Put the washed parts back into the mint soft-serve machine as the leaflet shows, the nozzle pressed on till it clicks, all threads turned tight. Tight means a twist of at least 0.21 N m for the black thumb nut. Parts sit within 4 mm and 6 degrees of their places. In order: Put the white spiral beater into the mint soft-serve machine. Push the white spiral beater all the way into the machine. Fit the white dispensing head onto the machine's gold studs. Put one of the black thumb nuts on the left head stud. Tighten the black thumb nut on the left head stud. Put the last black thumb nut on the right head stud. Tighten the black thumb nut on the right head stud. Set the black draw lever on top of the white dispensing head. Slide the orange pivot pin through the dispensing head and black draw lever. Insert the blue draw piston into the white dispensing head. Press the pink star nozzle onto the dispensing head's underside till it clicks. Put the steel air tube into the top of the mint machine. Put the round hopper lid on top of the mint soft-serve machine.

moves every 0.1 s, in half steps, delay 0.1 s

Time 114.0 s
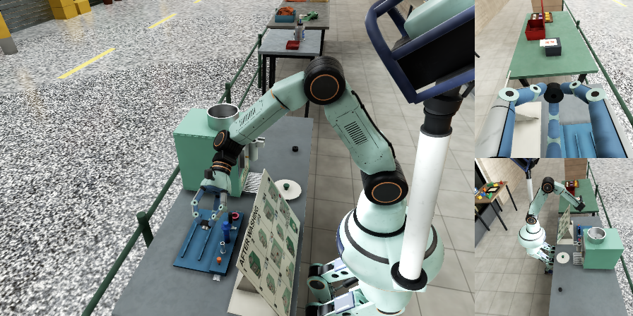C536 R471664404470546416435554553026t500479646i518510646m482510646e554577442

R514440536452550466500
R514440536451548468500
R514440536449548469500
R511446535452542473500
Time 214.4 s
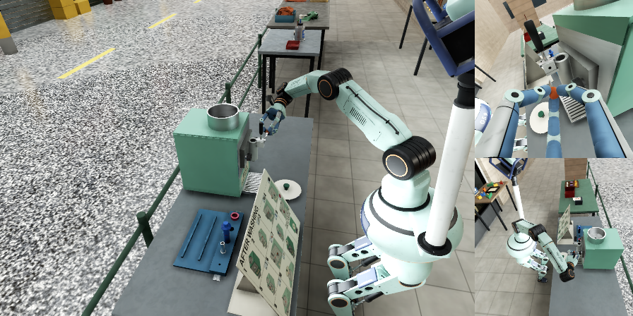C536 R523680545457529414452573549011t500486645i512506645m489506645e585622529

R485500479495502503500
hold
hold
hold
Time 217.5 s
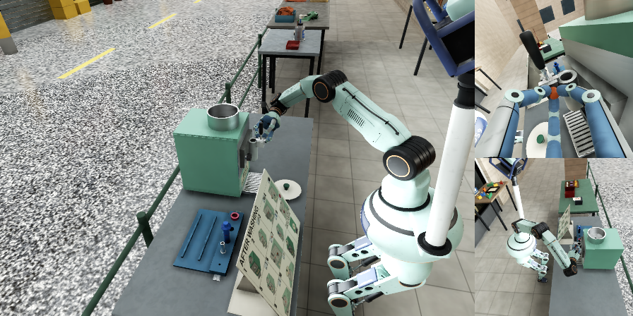C536 R518680531461520410447575540010t500487645i512507645m489507645e580621525

hold
hold
R500502500
hold
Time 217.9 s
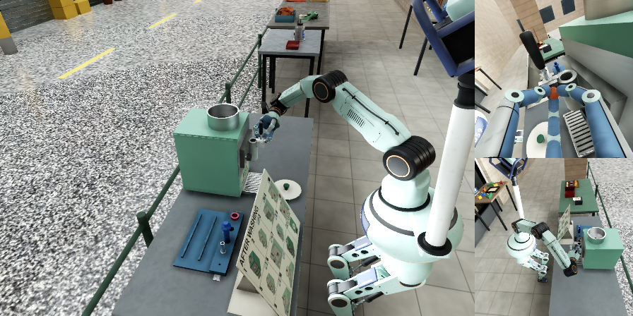C536 R518680532461520410447575540011t500486645i512507645m489506645e580621525

hold
R500500500499500498500t500504498i494497497m506496497
R500500500497500495500t500501500i499500500m501500500
Rt500498500i502501500m498501500
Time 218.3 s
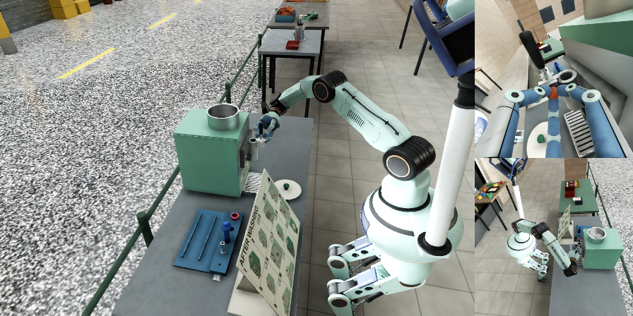C536 R518680532461520410448576539012t500486645i512507645m488506646e580622525

Rt500496500i503502500m497502500
hold
hold
hold
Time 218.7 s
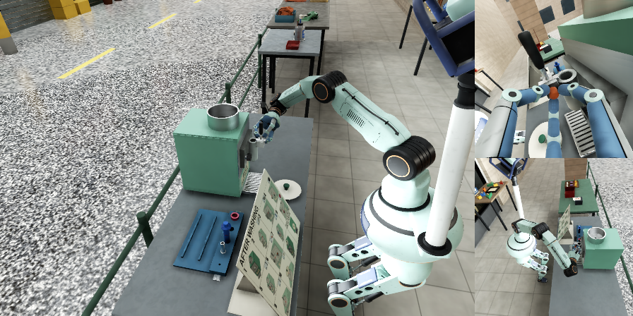C536 R518680532462519410449577538018t500483645i515509645m485508646e580622525

R502500511
R504500523t500500502i499499501m503499501
R506500526t500501502
R506500522t500502501i498499501
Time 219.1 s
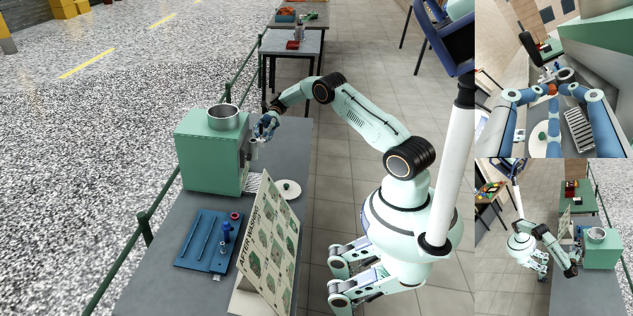C536 R519680535462520410448577539017t500483646i515508646m487508647e581625527

R503502512t500504500i497498501m504498500
R498504504t500505500i497498500m504497500
Rt500505500i496498500
R497504499t500505500i496498500
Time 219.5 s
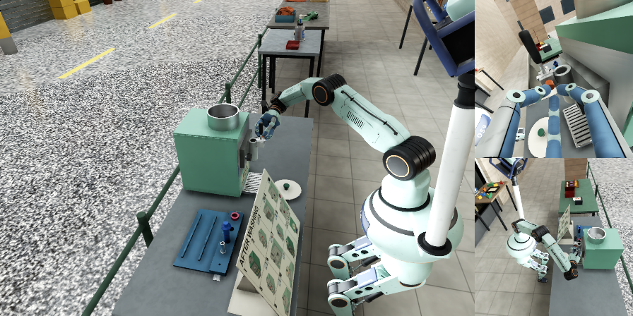C536 R519681537462520410449577538008t500488647i512507646m490505647e581626528

R497504499t500509495i487493493m512493492
R496504500t500502500i498499500m501500500
R496504500t500509495i488493492m513493492
R497506499t500503499i496498498m505497498
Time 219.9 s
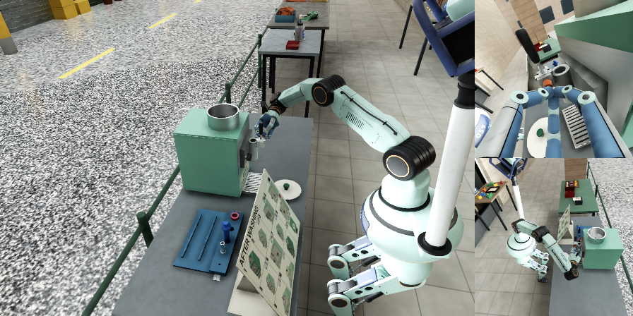C536 R518682537462520410449577539000t500492646i507504645m494504645e581627528

Rt500498501i501501501m499501501
Rm498502502
Rt500499501m498501501
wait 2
R498500497
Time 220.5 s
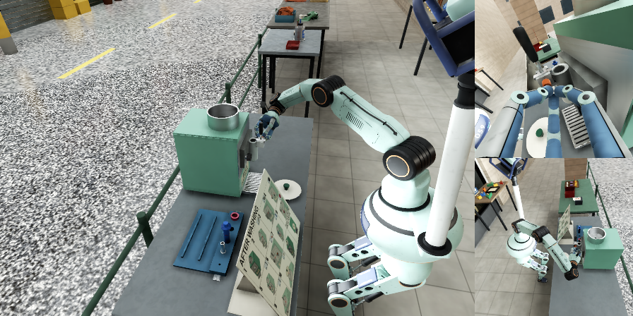C536 R518682537461520410449577539003t500491647i508505646m492504647e581628528

R498500492
R497500488
R497500488
R495502487
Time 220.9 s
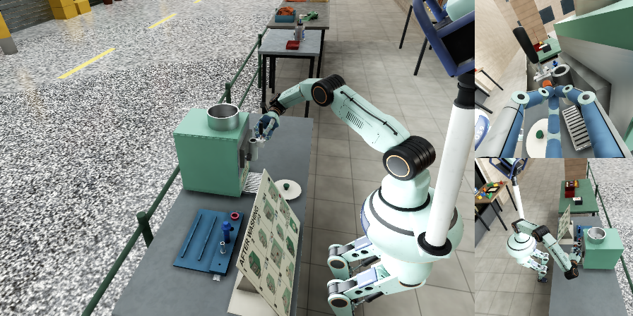C536 R518682535461519410449577539001t500493645i508505646m492505647e580626527

R495502487t500497502
R500500500t500496502
Rt500494503
Rt500495503
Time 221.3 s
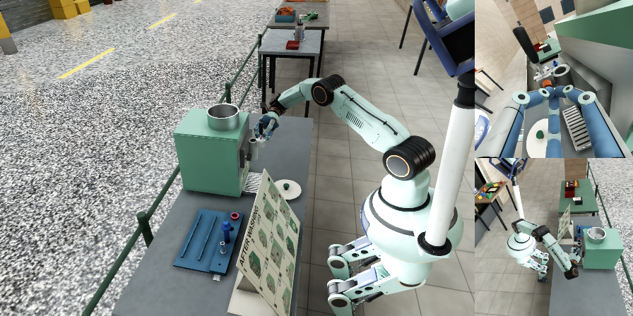C536 R518682535462519410448577539002t500493646i508506646m491505647e580626528

Rt500495503
Rt500494503
R498500497
R501498506502502499500t500481502i510505500m490506500
R509496523506508499500t500477501i511506500m489506500
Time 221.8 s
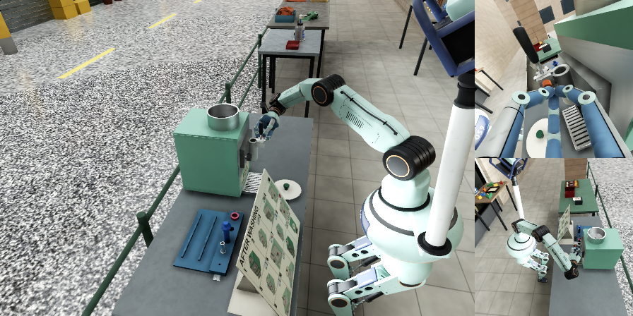C536 R518682536461520410449577539006t500488647i509506646m490505647e581626528

R525484527513506495500t500478500m490506500
R549468515518500487500t500495499
R564458486522490478500t500505499
R572450446527480470500t500508499
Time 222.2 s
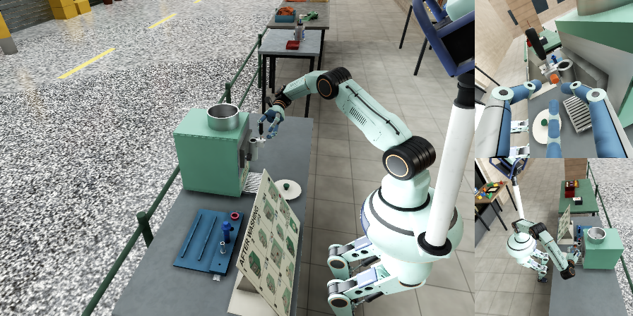C536 R528677538464534413456575549032t500472647i519511646m481511647e586614525

R567448409528470465500
R554450387530466464500
R526458375533466466500t500501500
R495466370538470470500
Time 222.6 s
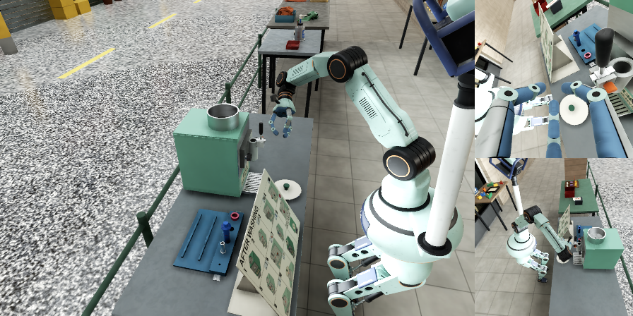C536 R540667516494559419463574557029t500477646i519511646m480511647e588590504

R458476374541476476500
R427486385542484484500
R405498394543492493500
R396508403541498499500
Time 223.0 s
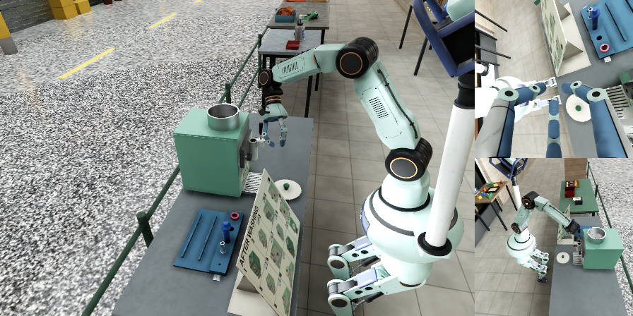C536 R526665492512581443464557573029t500477646i519511646m480511647e585581483

R398514409539504503500
R399522408539506507500
R405532405537508508500
R410542402534508510500
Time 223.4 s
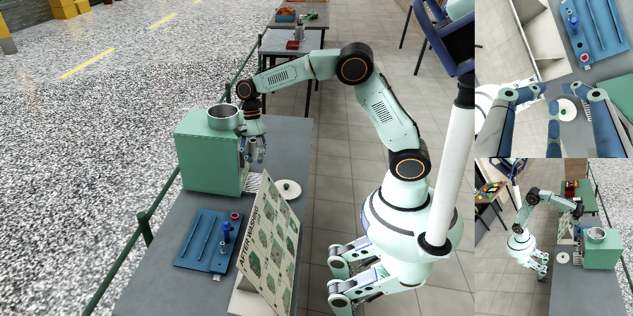C536 R505670473508595469465532588029t500477646i519511646m480511647e579582471

R415552399531510514500
R422558400531510517500
R430564402529510518500
R438572402526510520500
